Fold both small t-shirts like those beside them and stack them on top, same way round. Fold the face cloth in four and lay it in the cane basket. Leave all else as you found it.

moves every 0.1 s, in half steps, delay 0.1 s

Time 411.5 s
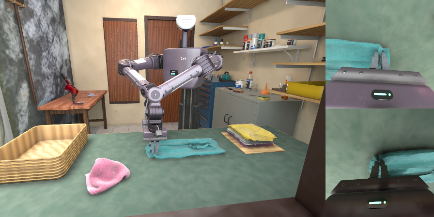C516 R489609463502597475599502514006e442509530 L493610434497600506401498486007e556504461

R520454504500500506500 L515452505501500504500
R520454504500502506500e515476487 L520454504500498506500
R522456504500502506500e513470485 L521454505500498506500
R524456505498500507500 L524456505500500506500
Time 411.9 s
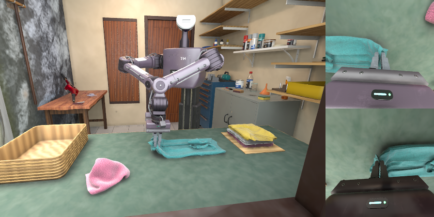C516 R493599464498597474599506513003e445503528 L497599435494600506401495486007e565497458

R525458507498500507500 L525458507498500507500
R525458507500500506500 L527458506498500507500
R524464505500500506500 L527464506500500506500
R521470505500502506500 L524470505500500506500
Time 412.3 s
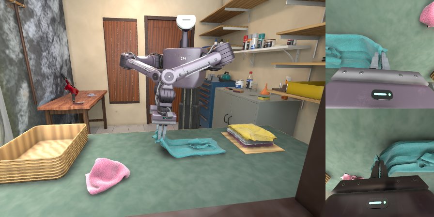C516 R498590465493596474599511513003e449499525 L502590435488599505402489486007e577492456

R517478504500502506500 L518478505
R513484505498500504500 L513484505500500503500
hold
hold
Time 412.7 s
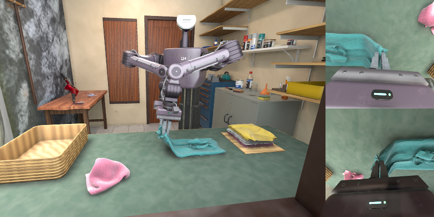C516 R502586465490596473598514512003e452497523 L506586436485599505402486486007e583490455

L498498504
hold
hold
hold
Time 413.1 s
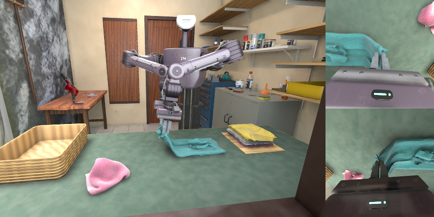C516 R502586465490596473598514512003e452497523 L506586436486599505402486486007e583490455

hold
L499500501
hold
L498498504
hold
